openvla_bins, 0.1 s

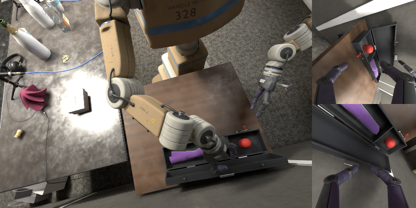R 252 202 552, 60 56 57, 64 -77 8, 27, tips 0 -22 145, 0 21 145. L 421 27 672, -20 92 33, -31 26 -92, 80, tips 0 48 146, 0 -48 146. Base. Camera 797, -14 -31 -94

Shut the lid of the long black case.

126 129 127 128 128 128 43 128 128 128 128 128 128 128 128 128 128 128 128 162 128 128 128 128 128 128 128 128 128
